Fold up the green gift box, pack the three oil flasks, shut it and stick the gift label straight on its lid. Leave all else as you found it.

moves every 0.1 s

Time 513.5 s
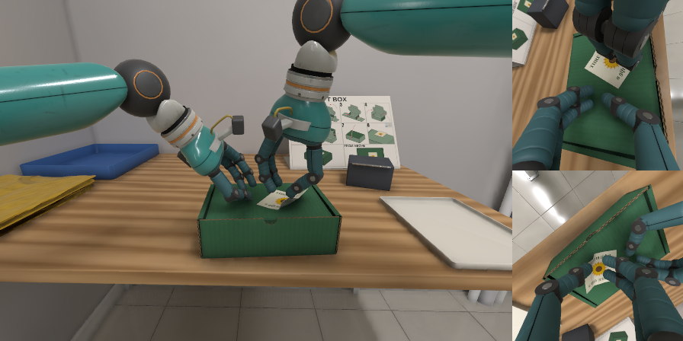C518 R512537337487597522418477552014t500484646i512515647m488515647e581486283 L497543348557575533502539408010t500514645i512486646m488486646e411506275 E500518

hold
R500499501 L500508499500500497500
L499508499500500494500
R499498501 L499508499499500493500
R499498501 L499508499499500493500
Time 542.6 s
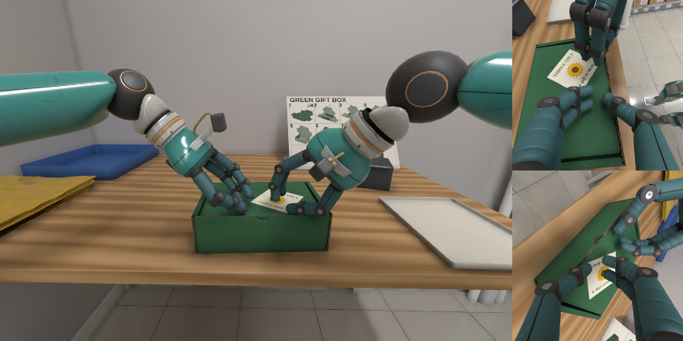C518 R513543337446574540436433538015t500483646i512515647m488515647e603502268 L495543337568573501487513402012t500515646i512486646m488486647e412506276 E500518

Rt500498501
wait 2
R495504503t500498501
R495503503 Lm500496502
hold
Rt500499501
hold
Lm500496502
hold
R496503503t500500501
R496502503501500502500t500501500
hold
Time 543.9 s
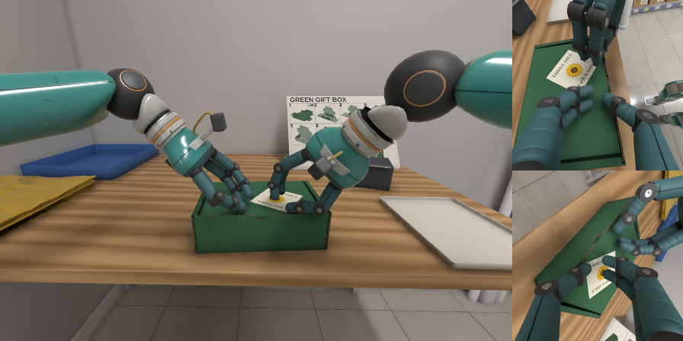C518 R513543337446574540436433538016t500482646i512515647m488515647e603502268 L495543337568573501487513402012t500515646i512486646m488485647e411506276 E500518

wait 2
Rt500502500
R496501503501500502500
Lm500497502
Rt500503499
Rt500504499
hold
Rt500505499
R496501502501500502500
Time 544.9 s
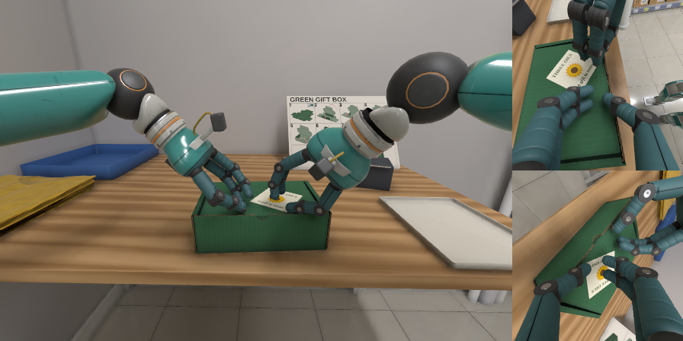C518 R513543337445573541437432538016t500482646i512515647m488515647e603502267 L495543337568573501487513402012t500515646i512486646m488486647e411506275 E500518

hold
R496500503t500505499
Rt500506499
Rt500506498
hold
Rt500507498
R496500503502500502500t500507498
R496499502
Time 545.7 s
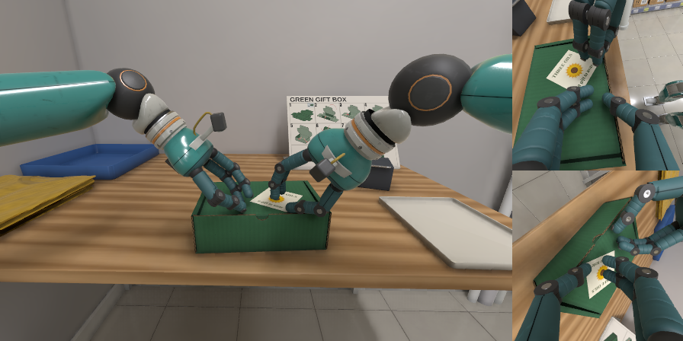C518 R513543337445572542438431537015t500483646i512515647m488515647e604502267 L495543337568573501487513402012t500515646i512486646m488486647e412506275 E500518

hold
R496499503501500502500t500508498
hold
Rt500508497
Rt500509497
R496499502
R496498502501499502500
